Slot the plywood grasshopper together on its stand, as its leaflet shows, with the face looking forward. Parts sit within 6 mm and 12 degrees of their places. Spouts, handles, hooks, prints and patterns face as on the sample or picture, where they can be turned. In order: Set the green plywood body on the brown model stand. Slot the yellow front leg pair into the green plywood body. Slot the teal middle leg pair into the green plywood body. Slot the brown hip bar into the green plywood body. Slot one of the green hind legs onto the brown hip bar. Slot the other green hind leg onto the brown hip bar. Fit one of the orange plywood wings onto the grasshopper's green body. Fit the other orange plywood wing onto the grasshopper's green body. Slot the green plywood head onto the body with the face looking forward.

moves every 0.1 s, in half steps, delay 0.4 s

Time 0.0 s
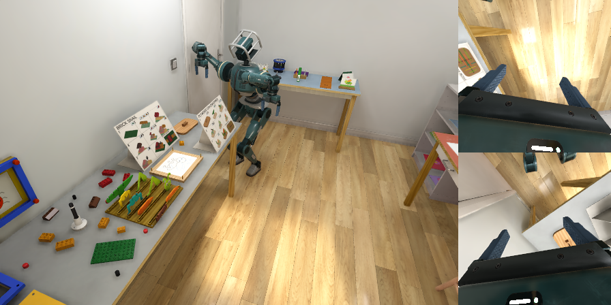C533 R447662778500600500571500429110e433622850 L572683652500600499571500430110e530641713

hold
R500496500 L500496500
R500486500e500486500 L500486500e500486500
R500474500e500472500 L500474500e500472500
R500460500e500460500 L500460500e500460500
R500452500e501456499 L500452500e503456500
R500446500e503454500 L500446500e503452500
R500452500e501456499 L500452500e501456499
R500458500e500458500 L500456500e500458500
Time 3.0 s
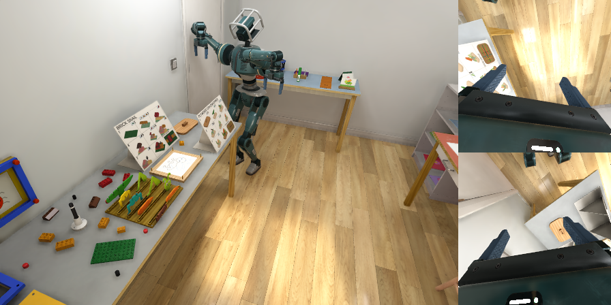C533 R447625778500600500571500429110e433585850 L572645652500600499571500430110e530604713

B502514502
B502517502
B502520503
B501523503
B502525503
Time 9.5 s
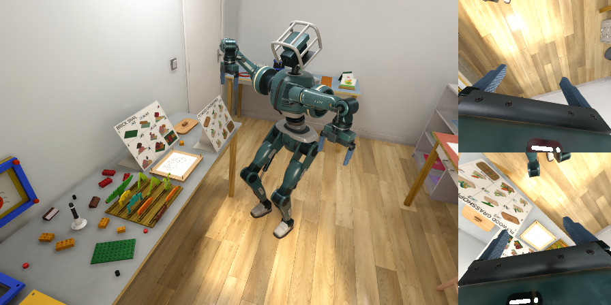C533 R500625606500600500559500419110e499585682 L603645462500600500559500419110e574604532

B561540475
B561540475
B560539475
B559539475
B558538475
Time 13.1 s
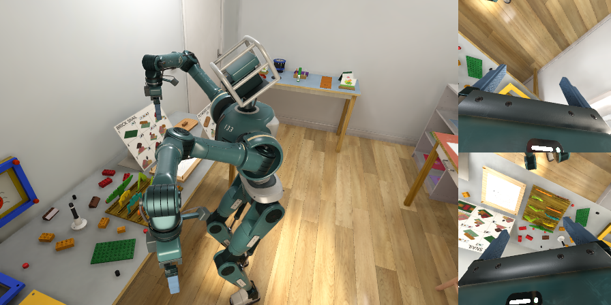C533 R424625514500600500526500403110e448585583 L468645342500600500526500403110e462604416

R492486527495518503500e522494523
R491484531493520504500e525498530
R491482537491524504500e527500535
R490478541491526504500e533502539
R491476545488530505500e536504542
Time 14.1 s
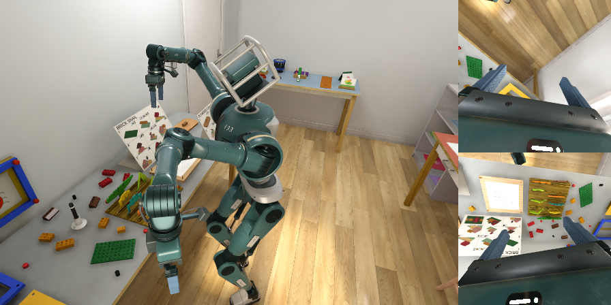C533 R420618528493599489494489401110e458585595 L468645342500600500526500403110e462604416

R504484557471538498500e545540553
R505488556470536495500e541548552
R506492552468534495500e536556548
R506496543465532492500e533564545
R506500537462530489500e526570539
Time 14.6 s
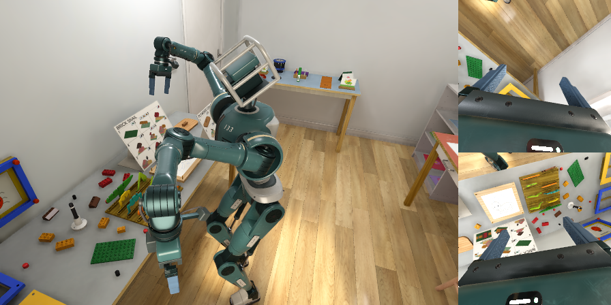C533 R420613542487595473463470412110e469591608 L468645342500600500526500403110e462603416

R506502529460528486500e517578534
R507504519458524486500e509582528
R508504507459518484500e498584520
R507504496457512481500e486582511
R505502483459506478500
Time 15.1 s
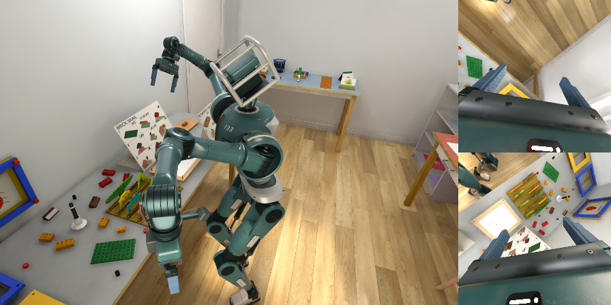C533 R421611554482584449438450440110e478606621 L468645342500600500526500403110e462604416

R507500469459502478500e464582494
R510494457463496477500e449580483
R511490447465490475500e437572471
R511492434472488469500e428560460
R507498425480486461500e421552450
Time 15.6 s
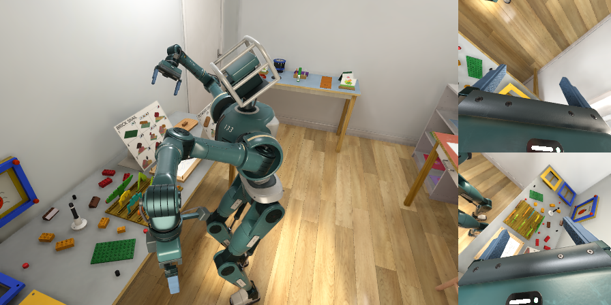C533 R423612553487562422423445469110e477628625 L468645342500600500526500403110e462604416

R510500414489484457500e410536436
R518498403498482458500e410526428
R529496392505478460500
R529500392512476472500
R514516402517478492500e436472434
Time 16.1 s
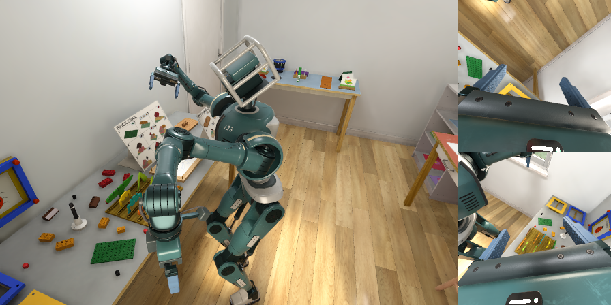C533 R426611537509541409411462474110e461646617 L468645342500600499526500403110e462603416

R495534417518480511500e457462454
R487546430515480521500e469460464
R484552433516480523500e473464465
R485554437518480524500e476458468
R485556446518480524500e478456467
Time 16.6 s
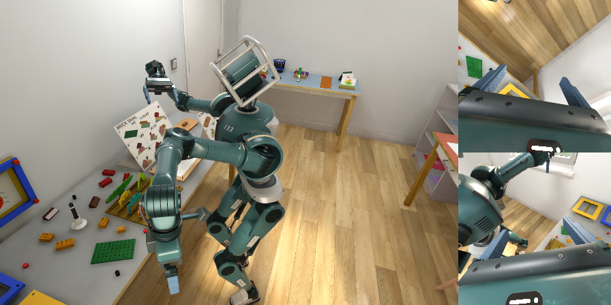C533 R431612510535546418412486454110e439646597 L468645342500600500526500403110e462603416

R484558454520482525500e482456468 Le502498501
R483560460520482525500e485454466
R482560468522482525500e488454469
R480556475522484525500e491454472
R477554485522484525500e495452476
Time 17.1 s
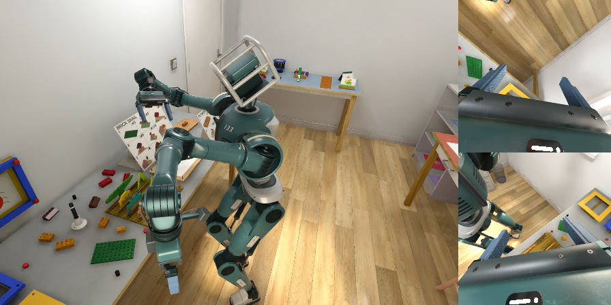C533 R428626494538565434427478436110e431635587 L468645342500600500526500403110e462604416

R473554492522486523500e497452474
R470550497522486523500e499454475
R470546504522486523500e500458477
R468540509523488521500e502460478
R467534513522490519500e504462480
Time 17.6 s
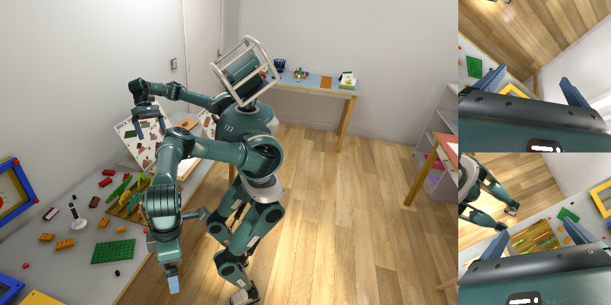C533 R423641487530584455443478421110e428623579 L468645342500600500526500403110e463603416

R468530518520490518500e505464483
R467524520520492518500e506464485
R469522522518492516500e508466486
R469518522517492513500e508470488
R471514523515494513500e507476490
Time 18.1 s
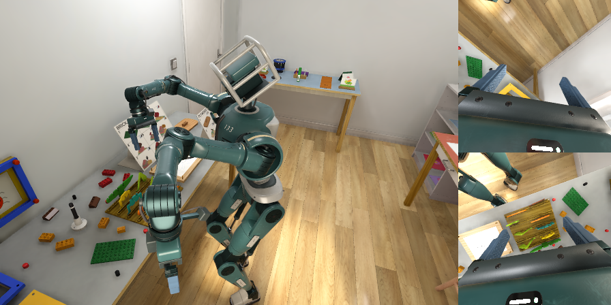C533 R414652489518595476457485411110e429612573 L468645342500600500526500403110e463603416

R475508522514496510500e507478492
R479506521512496510500e507480492
R480504517510496507500e506482493
R485504515508498507500e504488493
R488502511507498504500e504490495
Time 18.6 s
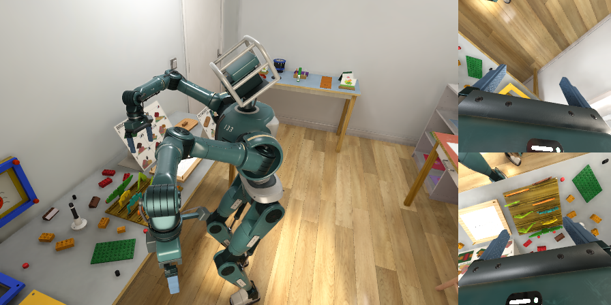C533 R406657495506599491464494407110e430604570 L468645342500600500526500403110e463603416

R491502508505498504500
hold
hold
hold
E494500
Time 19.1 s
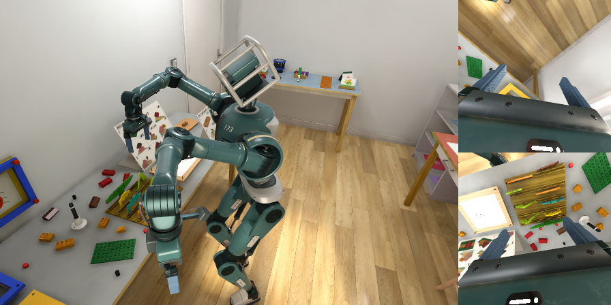C533 R402658499501600500467500406110e432600568 L468645342500600500526500403110e463603416

E473501
E441503
E406504
E379505
E364506
E364506
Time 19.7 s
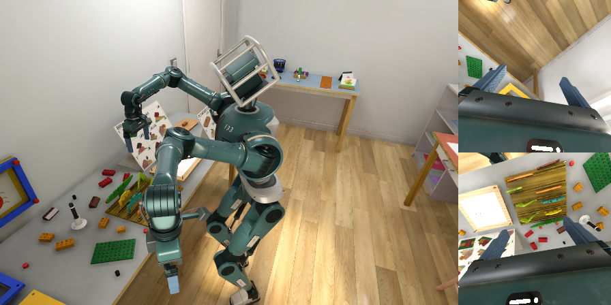C533 R402658499500600500467500406110e432600568 L468645342500600500526500403110e463603416

E380505
E410504
hold
hold
hold
